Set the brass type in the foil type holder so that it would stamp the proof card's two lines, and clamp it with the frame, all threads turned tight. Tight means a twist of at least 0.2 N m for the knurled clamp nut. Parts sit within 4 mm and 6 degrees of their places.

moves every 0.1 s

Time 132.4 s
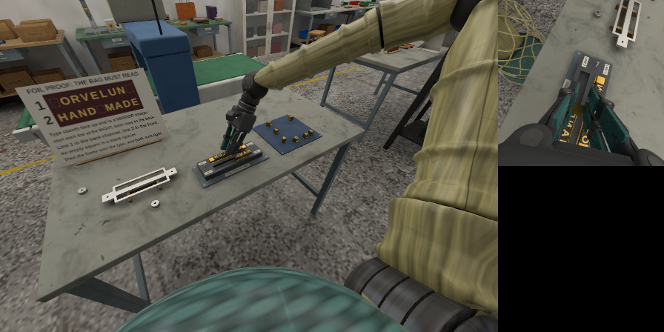C546 R482613381460587472443500582019e600504351

R497503497
R500501499
hold
hold
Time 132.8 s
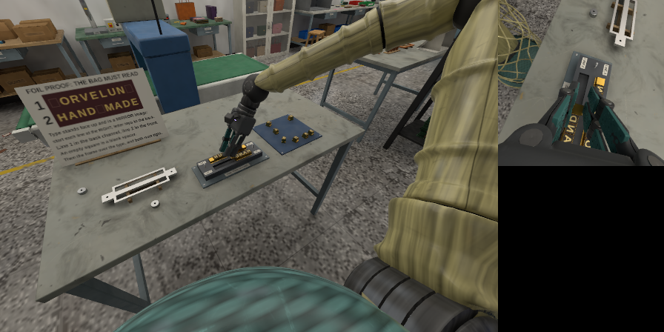C546 R482614380458587473445500584019e601504351

R499500500
R499502500
R499504500499500500500
R500506499
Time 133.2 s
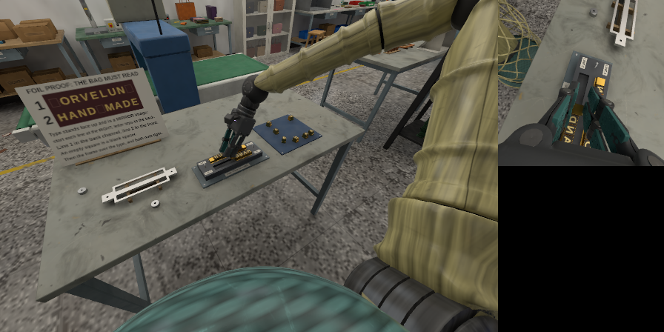C546 R482614380458587472445501584019e600505352

R500506500
R500505500
R500505500
R500505499
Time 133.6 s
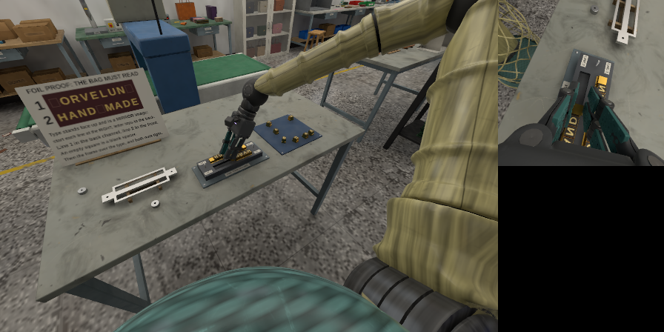C546 R482617380458586472445501584019e600506353

R500505499
R500505500
R499505500
R500505500
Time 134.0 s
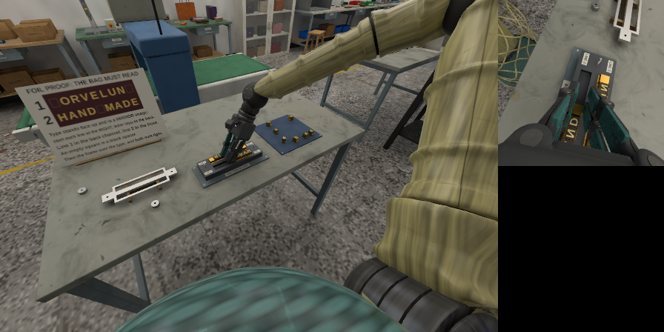C546 R482619380458586472445501584019e599507354

R501504501
R502502501
R501501501
hold
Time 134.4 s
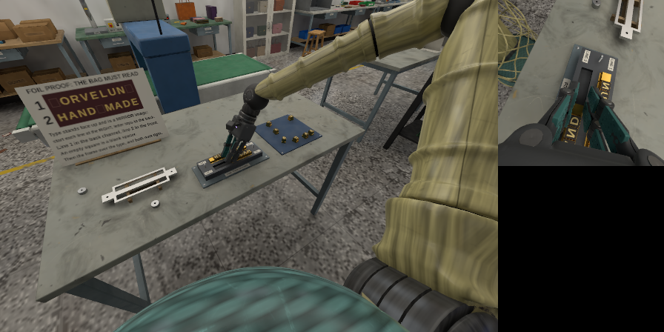C546 R482621380458586472445501584019e599507354

hold
R499500500500500500510
R499500500500500500506
hold
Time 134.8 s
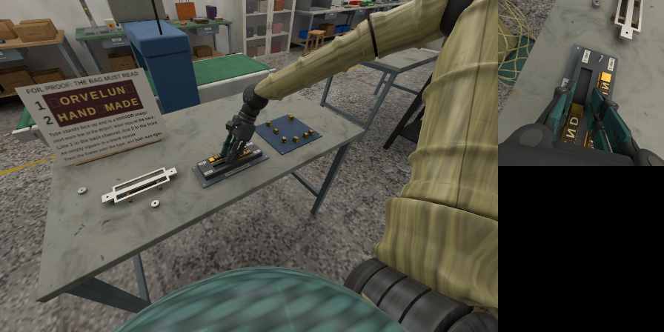C546 R482621380459586472445501584029e599507354

R500500499
hold
hold
hold
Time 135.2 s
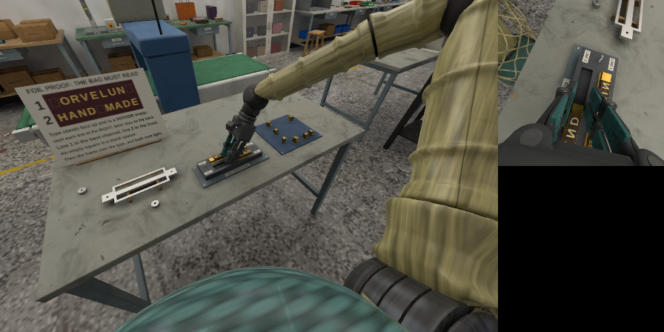C546 R482621380458586472445501584025e599507354

Re506507502
Re513516504
Re516522506
Re517524506
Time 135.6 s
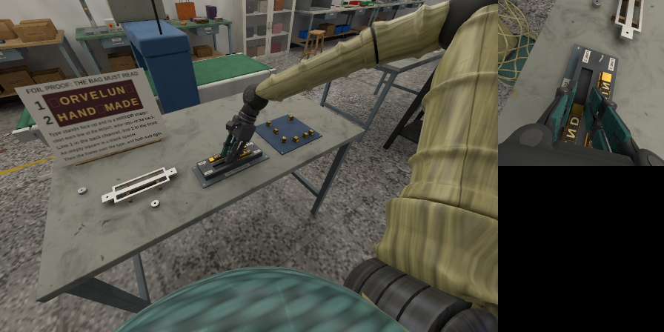C546 R482621380459586472445501584025e603513355

Re516524506
R500498500e513519504
R500494500e508508500
R500491500500502500500e505500497
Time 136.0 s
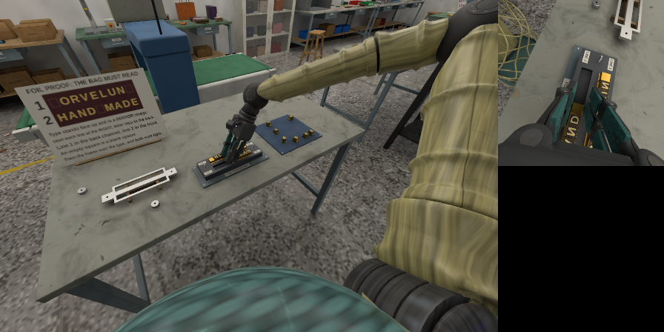C546 R482619380458586472446501584025e609520357

R500487502500504500500
R503487506500509500500
R508488511500516500500
R511490516500523500500
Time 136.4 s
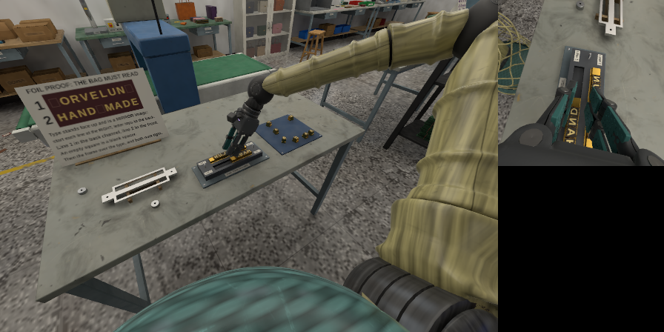C546 R485614384454586480462501592025e612517353

R513494520500528500500
R515498523500532500500
R517500524501536500500
R518500525501537500500
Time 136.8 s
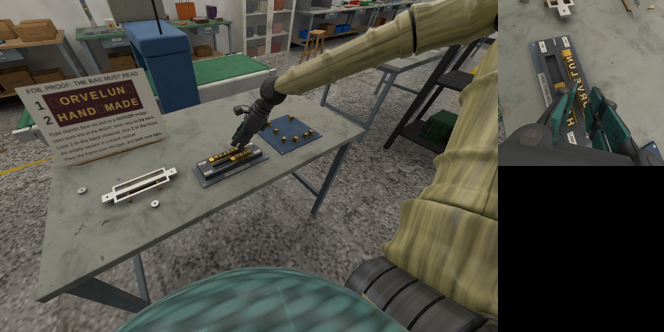C546 R491614394450586504511501599025e612504344

R517499523500535500500
R517499523500533499500
R518499523500532499500e442448478
R518499522501532499500e438455480
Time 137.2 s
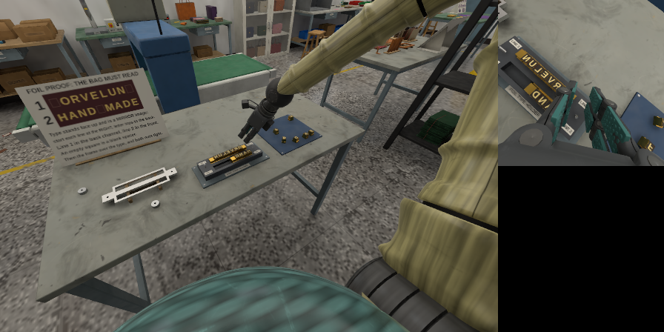C546 R500614405457586527557502582025e595483334

R518500521501531499500e430460481
R517500520500531499500e420465481
R516499520500530499500e415471482
R517499519500530499500e414479484
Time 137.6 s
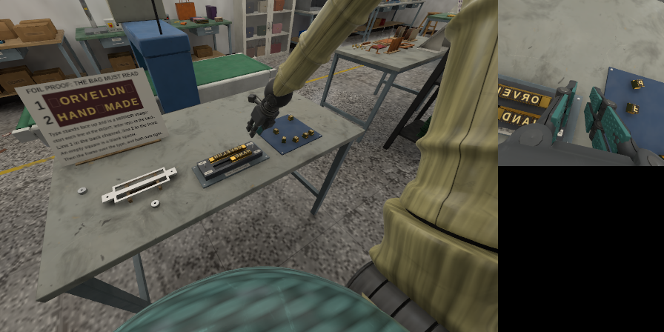C546 R507613413474587543587503549025e566469327

R519499520500532499500e414487486
R521500522500536499500e414496488
R522501524500539498500e418505493
R525500527500544498500e423513498
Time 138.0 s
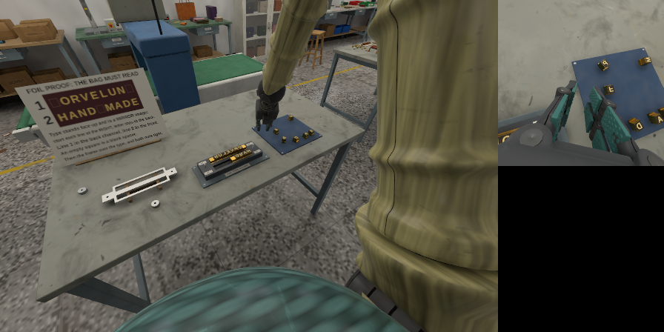C546 R517613423500587549600502496025e533467323

R529500529500549499500
R531501529500552499500
R530501528500553499500e455532522
R529501527499553499500e468535529
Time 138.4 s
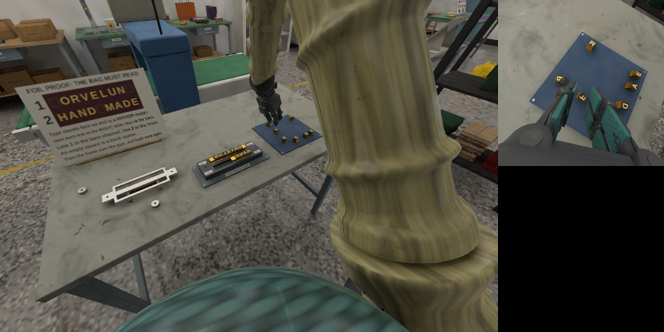C546 R531613436534587535569502427025e511477328

R529501526499552499500e476539534
R526501525499551499500e484543538
R524501524499549499500e493544541
R523501523499547499500e503545542
